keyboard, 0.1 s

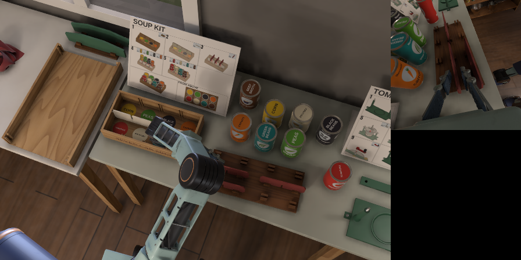R -8 1511 513, 65 73 -20, -29 0 -96, 29. Camera 1575, -5 92 40, 100 6 0

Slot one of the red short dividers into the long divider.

> x29
